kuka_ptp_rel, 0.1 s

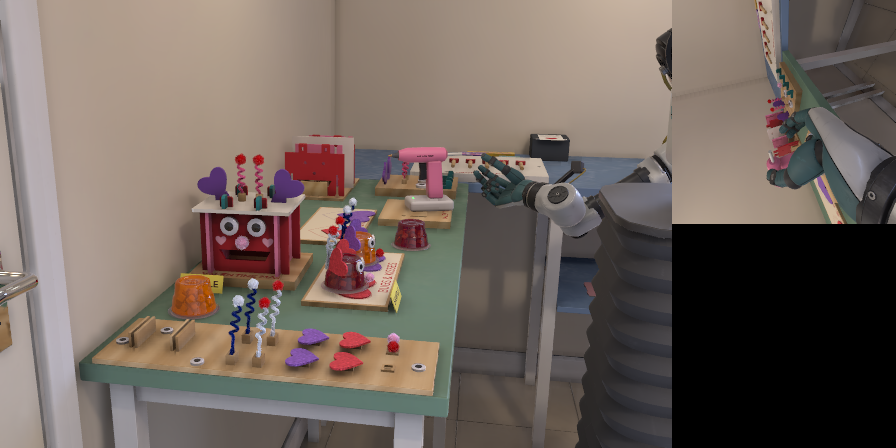R joints -37 52 96 -72 -59 -84, 345 -544 124, 82 -23 52, 14 -80 -58, 60, tips 15 9 125, 24 84 125, 6 85 125, -10 40 66, -21 39 59. Torso joints 360. Base. Camera 345 1119 434, 20 -94 -27, -98 -20 0

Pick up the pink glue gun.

PTP_REL {A1 1.21, A2 -0.01, A3 -0.43, A4 1.01, A5 1.49, A6 -8.67}
GRIP(60.7)
